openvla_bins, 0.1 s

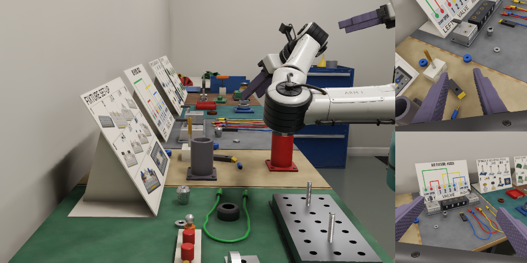R 510 -361 1403, -86 18 48, 47 -11 87, 128. L 164 -113 1204, -46 46 76, 81 -12 57, 44. Base. Camera 380, 1 -97 -22

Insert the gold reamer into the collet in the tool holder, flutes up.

128 128 128 128 128 128 255 112 134 133 127 124 126 87 128 128 128
